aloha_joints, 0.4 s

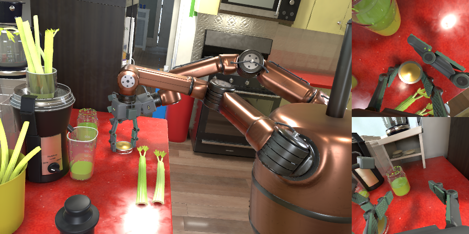R joints 126 10 -129 55 -112 -14 78, 762 304 87, 48 79 -38, 86 -52 0, 112. L joints 111 -10 106 80 -92 -96 121, 628 341 24, 0 -1 -100, -21 -98 1, 72. Torso joints 302. Camera -98 959 569, 57 -72 -39, -73 -66 15
[1.935, -0.182, 1.854, 1.389, -1.611, -1.675, 2.103, 0.52, 2.199, 0.171, -2.250, 0.954, -1.955, -0.240, 1.358, 0.81, 0.302]

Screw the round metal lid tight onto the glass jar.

[1.951, -0.177, 1.839, 1.384, -1.626, -1.692, 2.097, 0.46, 2.199, 0.171, -2.249, 0.955, -1.955, -0.239, 1.357, 0.81, 0.302]
